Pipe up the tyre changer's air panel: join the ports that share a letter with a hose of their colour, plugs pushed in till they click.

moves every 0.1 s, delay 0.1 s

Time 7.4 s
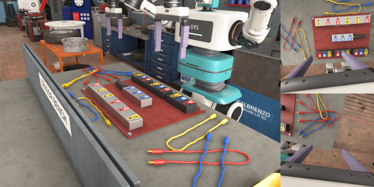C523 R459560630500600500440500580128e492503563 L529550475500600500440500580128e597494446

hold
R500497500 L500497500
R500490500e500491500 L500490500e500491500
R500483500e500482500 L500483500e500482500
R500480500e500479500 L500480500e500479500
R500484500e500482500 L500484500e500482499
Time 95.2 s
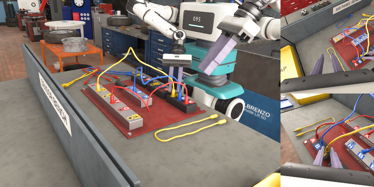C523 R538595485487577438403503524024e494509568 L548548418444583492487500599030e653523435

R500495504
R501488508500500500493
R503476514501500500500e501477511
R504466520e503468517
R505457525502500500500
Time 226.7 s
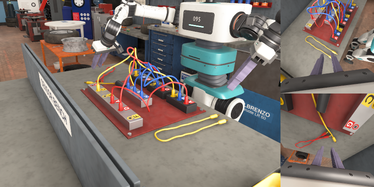C523 R438587547451578539438500422030e483515593 L579569439455588518537500593030e674540450

R483520495505475511500e496511514
R487518496504478509500e497508511
R491515496503483508500e498505510
R495511497502488505500e499502506
R498507498501493503500e499502505
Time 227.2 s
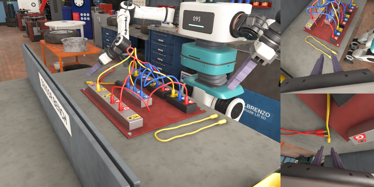C523 R431597545426564520474500403030e481519598 L579569439455588518537500593030e674541450

Re500500501
hold
hold
hold
hold
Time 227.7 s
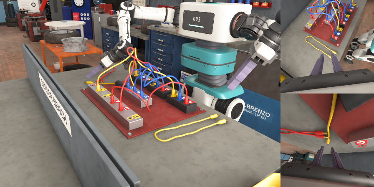C523 R431598544424563517478500402030e481519598 L579569439455588518537500593030e674541449

R500505500500499500500
R500511500
R501517500500499501500
R501520499500498501500
R501517499
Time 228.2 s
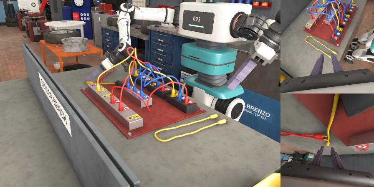C523 R431603544423562516479500402030e481522597 L579569439455588518537500593030e674541449

R500510499500499500470
hold
R500501500
hold
hold
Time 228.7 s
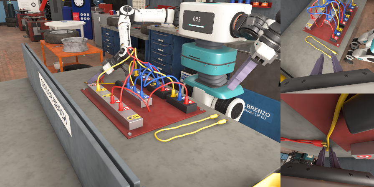C523 R431607544423562515481500402013e481524597 L579569439455588518537500593030e674541450

hold
R500499499
R501486499499500497500
R501472500499500493500
R503468501497500485500
R505470500496500477500
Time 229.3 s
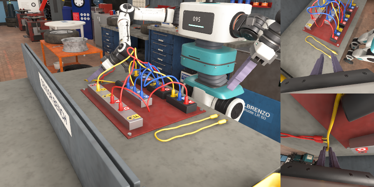C523 R432599544428568514481500402013e481517603 L579569439455588518537500593030e674541450

R505471499495500474500
R506472498495500475500
R506479498496500480500
R504486499497500487500
R502494499499500494500
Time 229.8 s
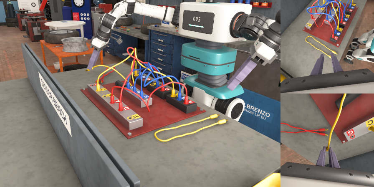C523 R435585544462592507481500402013e482512610 L579569439455588518537500593030e674541450

hold
R500500500500500500500
hold
R500500500 B502500500
B510500500
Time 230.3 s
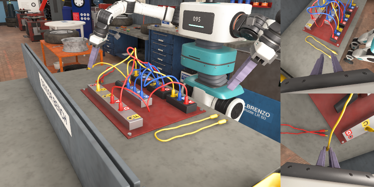C523 R435584543465594507481500402013e481512610 L579569439455588518537500593030e673541449

B524500500
B539500500
B548500500
B548500500
B541500500
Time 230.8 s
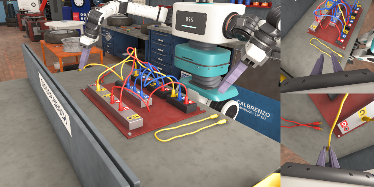C523 R419585534465594507481500402013e464512599 L564569429455588518537500593030e656541439

B527500500
hold
hold
hold
hold
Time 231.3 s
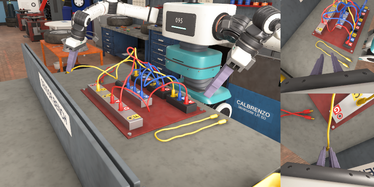C523 R412584529465594507481500402013e459512595 L556569424455588518537500593030e651541435

hold
hold
hold
hold
hold
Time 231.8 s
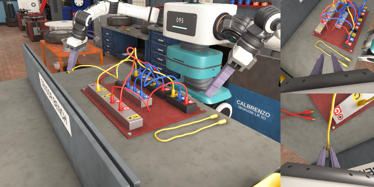C523 R412584529465594507481500402013e459512595 L556569424455588518537500593030e651541435

hold
hold
R514492486498502491500
R530485472496505481500
R539484462495507475500
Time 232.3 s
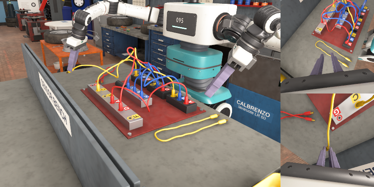C523 R416582525474597505478499402013e459511590 L556569424455588518537500593030e651541435

R543487458493507473500
R545489455492507473500e505508464
R545491454491507474500e506509466
R545492454490507474500e506514469
R544496455490507474500e507519472
